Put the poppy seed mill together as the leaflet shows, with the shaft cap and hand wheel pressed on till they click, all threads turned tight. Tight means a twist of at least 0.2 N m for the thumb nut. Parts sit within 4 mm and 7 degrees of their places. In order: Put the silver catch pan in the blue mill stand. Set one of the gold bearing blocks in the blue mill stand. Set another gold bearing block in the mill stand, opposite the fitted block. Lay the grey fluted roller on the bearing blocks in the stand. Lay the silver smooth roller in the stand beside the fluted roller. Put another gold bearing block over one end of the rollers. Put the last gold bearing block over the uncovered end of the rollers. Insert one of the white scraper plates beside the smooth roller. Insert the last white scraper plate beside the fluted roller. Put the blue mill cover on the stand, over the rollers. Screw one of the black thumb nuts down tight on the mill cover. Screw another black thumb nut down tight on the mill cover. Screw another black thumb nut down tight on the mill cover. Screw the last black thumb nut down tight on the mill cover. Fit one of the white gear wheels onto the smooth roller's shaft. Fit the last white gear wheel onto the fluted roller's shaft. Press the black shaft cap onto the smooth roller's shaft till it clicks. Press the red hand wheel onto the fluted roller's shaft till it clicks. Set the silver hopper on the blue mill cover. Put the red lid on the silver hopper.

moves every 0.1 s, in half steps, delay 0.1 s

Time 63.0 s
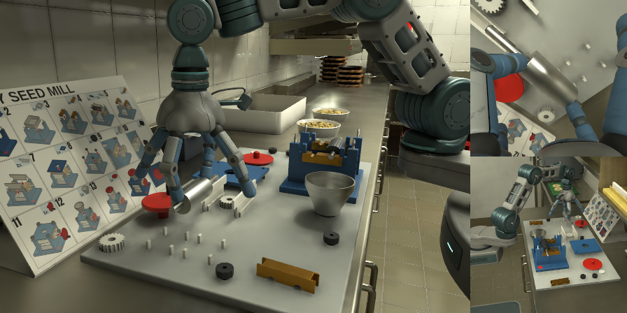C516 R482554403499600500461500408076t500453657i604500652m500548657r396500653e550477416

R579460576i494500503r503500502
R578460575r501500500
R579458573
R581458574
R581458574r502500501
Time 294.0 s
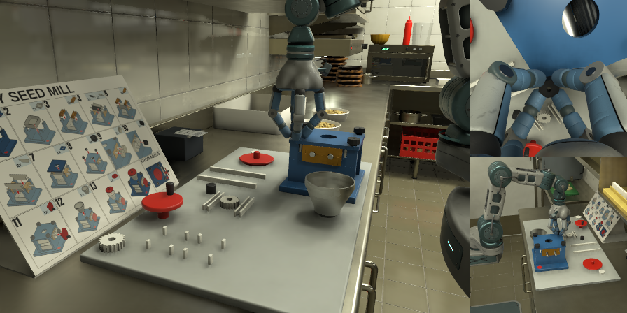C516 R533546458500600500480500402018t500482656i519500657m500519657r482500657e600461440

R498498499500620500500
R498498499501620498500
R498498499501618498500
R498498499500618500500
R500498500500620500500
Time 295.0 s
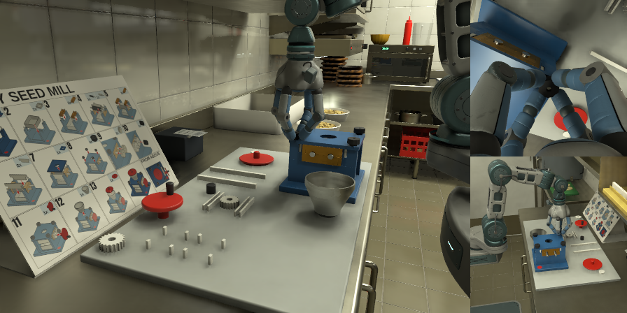C516 R533546458500600500434500575018t500482656i519500657m500519657r482500657e600460439

R500496500499620502500
R500496500500620500500
R500498500500620500500
R499498502500620500500e498500499
R500496500500620500500
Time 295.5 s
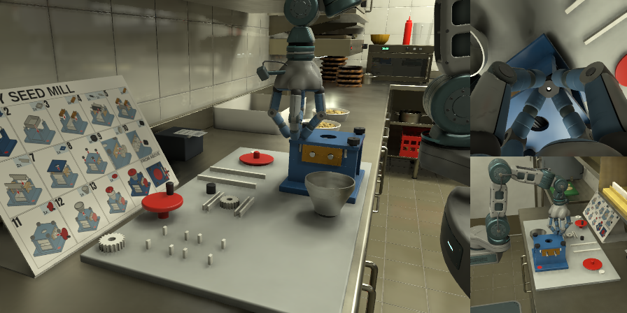C516 R533546458500600500547500588018t500482656i519500657m500519657r482500657e599459437

R500496500500620500500
R500498500500620500500
R500496500502622501500
R500496500502596501500
R500498500500550500500
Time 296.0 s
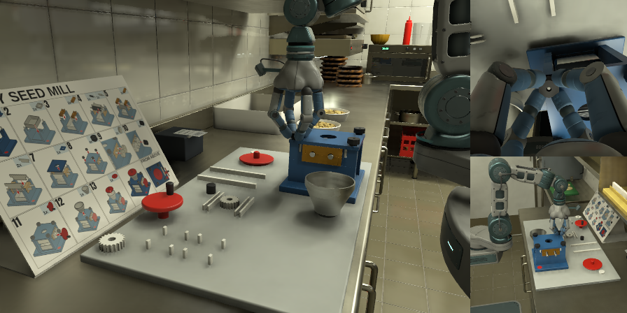C516 R533546458500600500600500506018t500482656i519500657m500519657r482500657e598459434

hold
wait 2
Rt500513493i478500487m500477487r522500487
Rt500499500i499500500m500501500r499500500
Rt500498500i502500500m500502500r498500500
R500498500t500496500i504500500m500504500r496500500
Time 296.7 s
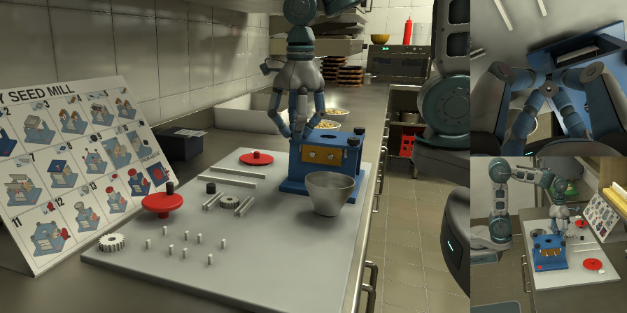C516 R533546458500600500600500501021t500480656i520500657m500520658r480500657e598459434

Rt500494500i506500500m500506500r494500500
Rt500493501i507500500m500507500r493500500
Rt500496501i505500500m500505500r495500500
Ri502500500m500502500r498500500
R500498500
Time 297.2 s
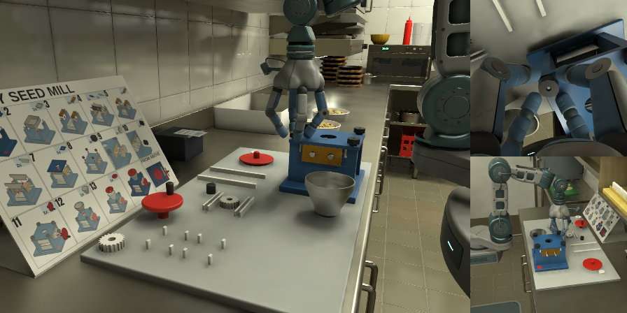C516 R533546458500600500600500499036t500473657i527500657m500528658r472500657e598459434

R500494500
R500486500
R500476500
R500474500e509500504
R500478500
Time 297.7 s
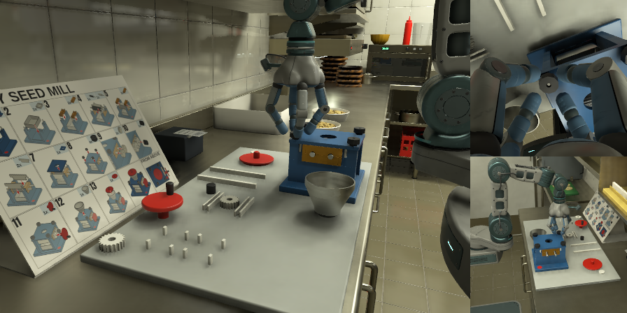C516 R533543458500600500600500499036t500473657i527500657m500528658r472500657e598459434

R500486500
R500494500
R500498500
hold
hold
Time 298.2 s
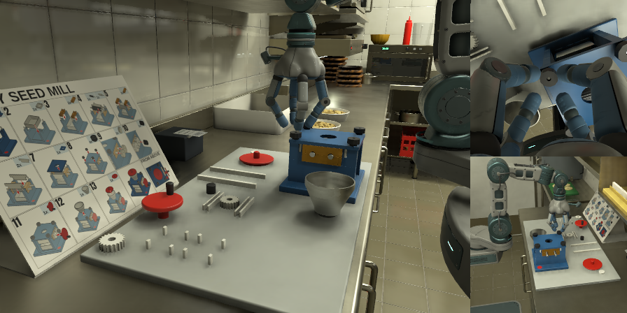C516 R533539458500600500600500499036t500473657i527500657m500528658r472500657e599459434

hold
hold
R500502500
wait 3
R492498495t500492500i508500500m500508500r492500500
R483498486500498500500
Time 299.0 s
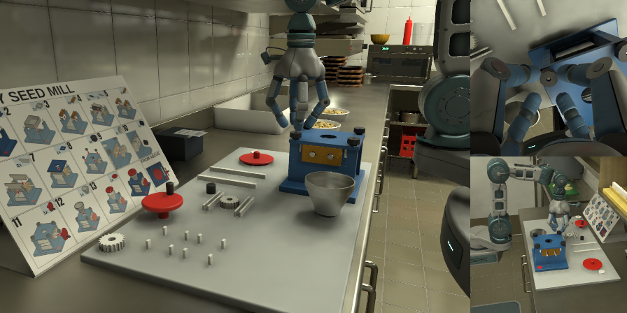C516 R533540458500600500600500499036t500473657i527500657m500528658r472500657e599459434

R465500473500494500500t500493500
R450502460500490500500
R434510447500488500500
R423516438500486500500
R418520435499484502500
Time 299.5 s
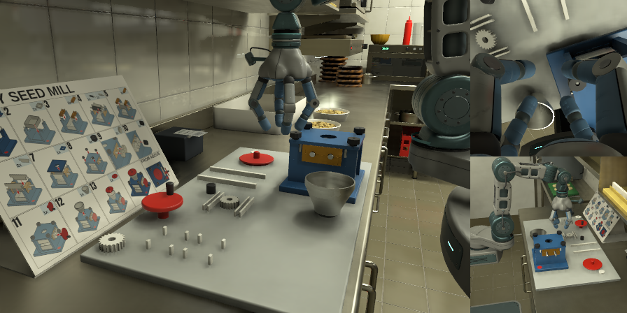C516 R523540450501600500600499506052t500465657i535500657m500536658r465500658e590459433

R418524435499484502500
R418526435502484501500
R417526434502484501500
R417524434499484502500
R418524435499484502500
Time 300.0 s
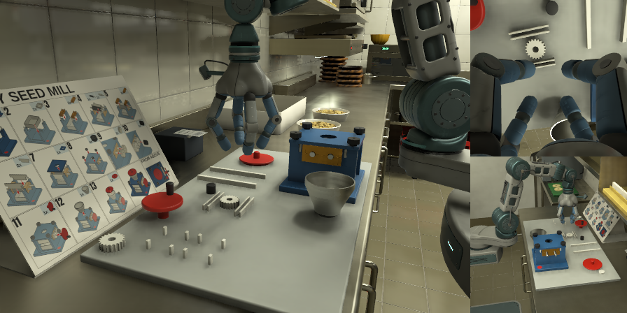C516 R498547431501600500598499522052t500465657i535500657m500536658r465500658e565464425

R420524436501484503500
R418526435501486503500e425538468
R418526435499486502500
R418526435499484502500
R418524435501484503500
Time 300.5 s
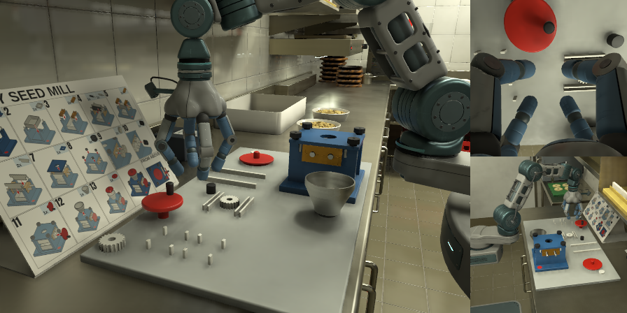C516 R476554414501600500594499535052t500465657i535500657m500536658r465500658e544475416

R419524433502484501500
R418524435501484503500
R419526438499484502500
R427522443499486502500
R438518452501490503500
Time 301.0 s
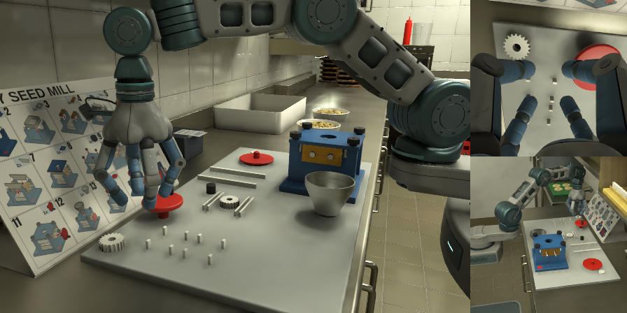C516 R455560396501600500587499549052t500465657i535500657m500536658r465500658e524492402

R457512467501492503500
R474508481
R488504492
hold
hold
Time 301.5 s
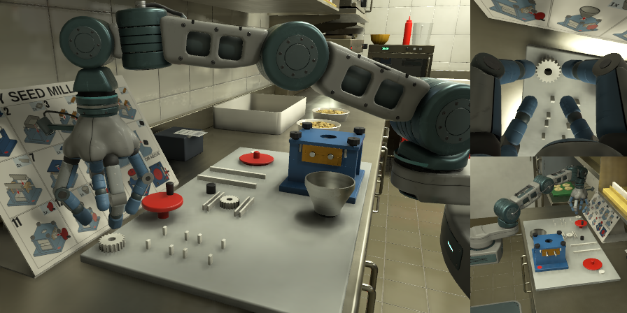C516 R446563390500600500585500553052t500465657i535500657m500536658r465500658e518502396

hold
R500506500
R503516499
R503530499e501490498
R502542501
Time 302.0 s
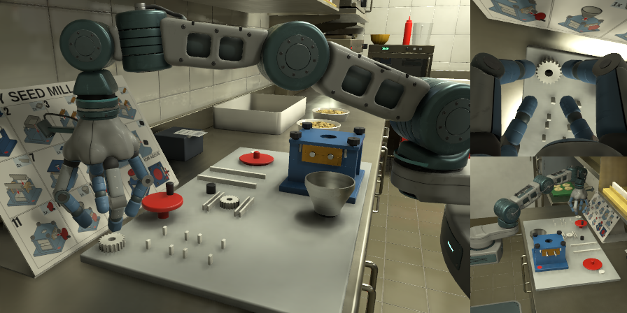C516 R447565390500600500585500553052t500465657i535500657m500536658r465500658e519501396

R500544500
R500540500
R501526503
R502516501
hold
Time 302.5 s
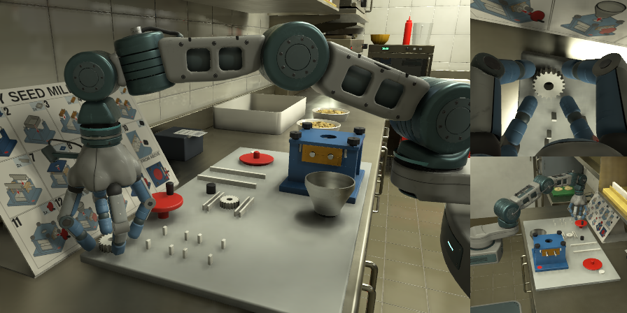C516 R447575390500600500585500553052t500465657i535500657m500536658r465500658e519502396

hold
R498500499
hold
R500500500
hold
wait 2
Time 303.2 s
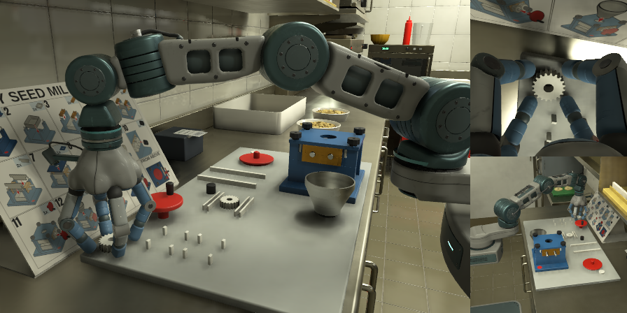C516 R447575390500600500585500553052t500465657i535500657m500536658r465500658e518502396

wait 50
Rt500505500i495500500m500495500r505500500
hold
Rm500495500r505500500
Rt500505500i495500500m500495500r505500500
Rt500505500i495500500m500495500r505500500
Rt500505500i495500500m500495500r505500500
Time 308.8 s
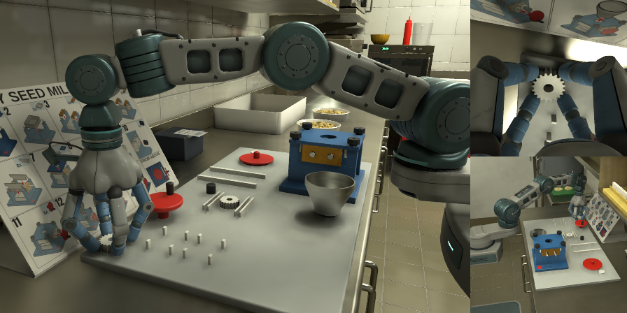C516 R447575390500600500585500553040t500471657i529500657m500530658r471500658e518502396

Rt500505500i495500500m500495500r505500500
Rt500501500i499500500m500498500r501500500
Rt500507497i489500495m500488495r512500495
Rt500514493i479500489m500478489r521500489
R500500500t500518491i473500485m500472485r527500485
R500492500500498500500
R506484499500496500500t500516492i475500487m500474486
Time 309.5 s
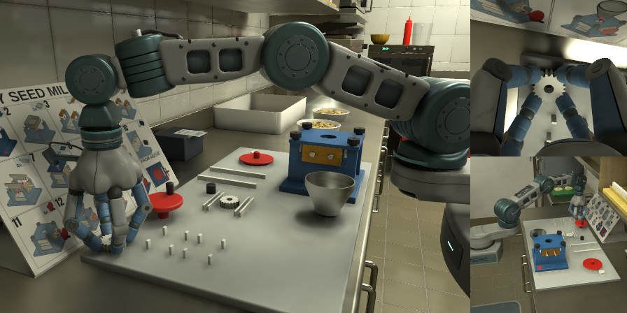C516 R447575390500600500585500553031t500475657i525500657m500526657r475500657e518502396

R519474489500488500500
R539468477500478500500
R563464465500462500500
R583468456500450500500
R595470450501444498500
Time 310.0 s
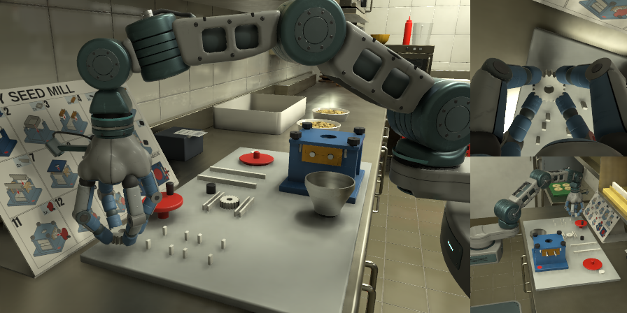C516 R455569385499600500575500567031t500476656i525500657m500526657r475500657e525491396

R597472446499442497500
R598474445499442497500
R600476446499442497500
R600476446499440497500
R598474445499440497500e564468504
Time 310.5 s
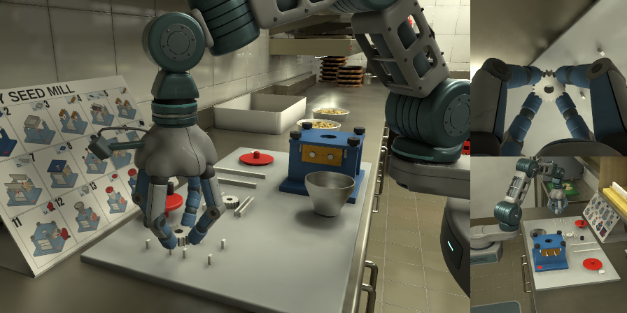C516 R483561370499600500526500597031t500476656i525500657m500526657r475500657e548471395

R598474445501440498500
R597474446501442498500
R598474445499442497500
R598476445499440497500
R598476445499440497500
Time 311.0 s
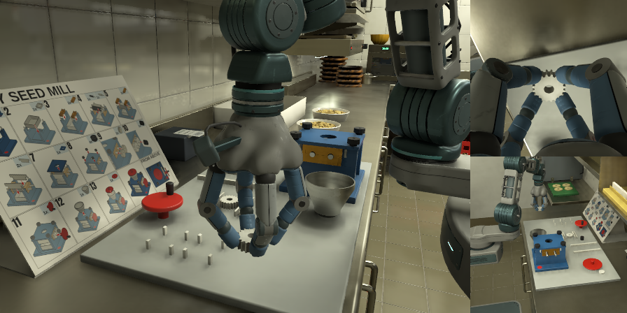C516 R506555356499600500477500597031t500476656i525500657m500526657r475500657e562465396

R599476443501440498500
R598474445501442498500
R598474445499442497500
R598476445499442497500
R598476445501440498500
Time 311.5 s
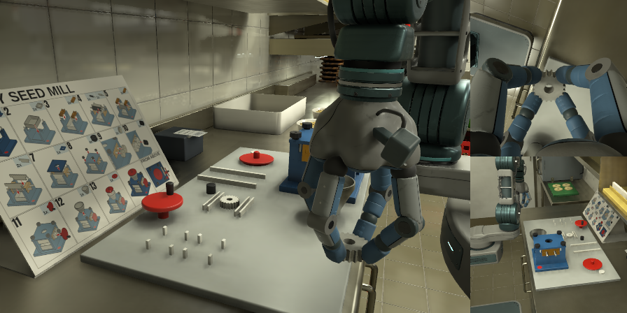C516 R533549342499600500429499571031t500476656i525500657m500526657r475500657e573461397

R597476446501440498500
R595474445498442499500
R597476446499442497500
R598476445501442498500
R598476445501442498500
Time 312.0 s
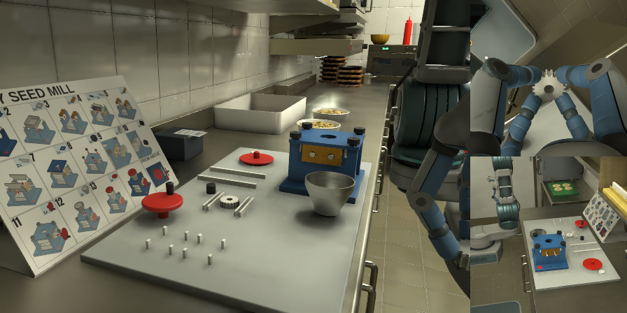C516 R558542327500600500403500523031t500476656i525500657m500526657r475500657e578459394

R597476446500442500500
R589476451498446499500
R579480456501452498500
R557486468501466498500
R536492481500480500500
